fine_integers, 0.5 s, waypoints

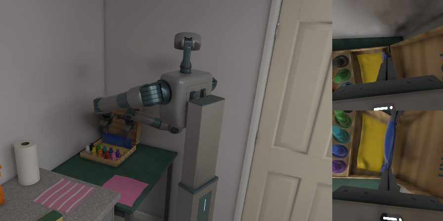R 628 -59 123, 36 -23 -91, 37 -86 36, 2. L 805 18 123, 36 -23 -90, 36 -86 36, 2. Base. Camera -946 1206 1073, 64 -69 -34, -71 -70 6
62819,-5851,12272,27223,6249,4316,245,80518,1777,12306,27236,6188,4353,230,0,0,0

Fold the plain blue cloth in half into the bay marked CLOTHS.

60746,-881,8272,26922,6221,4406,314,78445,6747,8306,26877,6280,4474,311,4,0,1
